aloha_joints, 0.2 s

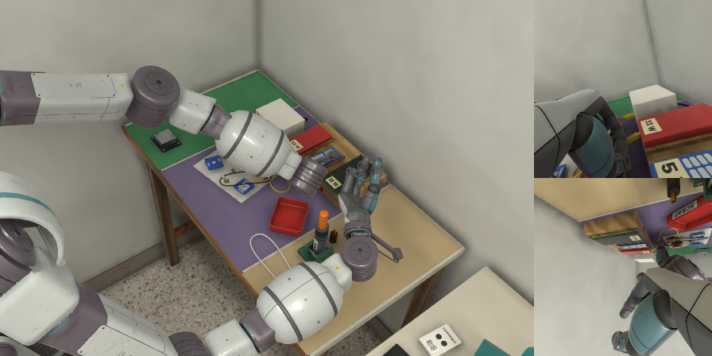R joints 34 16 -2 78 -72 54 -51, 848 -193 259, 68 38 62, 7 81 -58, 13, tips 22 35 153, 23 82 155, 9 54 93. L joints 81 1 -112 46 -135 106 -23, 812 119 38, 28 42 -86, 16 -91 -39, 0, tips 25 -50 133, 28 -65 136, 9 -56 79. Torso joints 552. Base. Camera 87 -815 1234, 40 55 -74, 82 -58 1
[1.421, 0.018, -1.949, 0.802, -2.349, 1.857, -0.400, 0.00, 0.025, -0.050, 0.133, 0.028, -0.065, 0.136, 0.009, -0.056, 0.079, 0.593, 0.273, -0.033, 1.353, -1.253, 0.944, -0.885, 0.11, 0.022, 0.035, 0.153, 0.023, 0.082, 0.155, 0.009, 0.054, 0.093, 0.552, 0.000, 0.000, 0.000]

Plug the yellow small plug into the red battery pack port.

[1.415, -0.001, -1.955, 0.758, -2.351, 1.851, -0.422, 0.00, 0.027, -0.067, 0.122, 0.032, -0.046, 0.123, 0.009, -0.056, 0.079, 0.596, 0.272, -0.033, 1.346, -1.253, 0.946, -0.888, 0.11, 0.022, 0.034, 0.153, 0.023, 0.082, 0.155, 0.009, 0.054, 0.093, 0.552, 0.000, 0.000, 0.000]
